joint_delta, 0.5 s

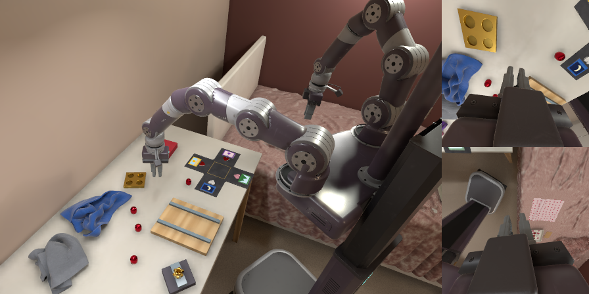R joints 10 5 35 115 0 25 -52, 346 -238 1036, 0 0 -100, 66 -75 0, 20. L joints 23 79 -4 66 0 39 -56, 534 395 859, 0 0 -100, -54 -84 0, 12. Torso joints 808. Base. Camera -216 736 1676, 58 -51 -63, -60 -79 9

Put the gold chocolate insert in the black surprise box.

R497506499494498503504500 L500509497488500508500500 B541519505
